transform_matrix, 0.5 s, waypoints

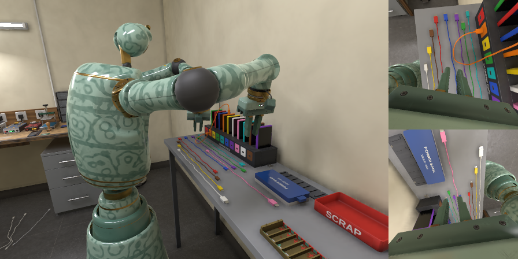R 457 -361 195, 0 23 -97, -100 0 0, 21. L 419 42 116, 10 44 -89, 94 -34 -7, 17. Base. Camera 35 -956 406, 33 91 -26, 93 -35 -4
right matrix: -0.002 -1.000 -0.004 0.457 -0.973 0.001 0.232 -0.361 -0.232 0.004 -0.973 0.195; gripper: 0.021
left matrix: 0.329 0.939 0.098 0.419 0.830 -0.337 0.445 0.042 0.451 -0.065 -0.890 0.116; gripper: 0.017
base: 0.000 0.000 0.000

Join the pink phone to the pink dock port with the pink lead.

right matrix: -0.001 -1.000 -0.014 0.452 -0.987 0.003 -0.162 -0.472 0.162 0.014 -0.987 0.094
left matrix: 0.015 1.000 -0.005 0.449 0.855 -0.010 0.519 -0.007 0.519 -0.012 -0.855 0.064
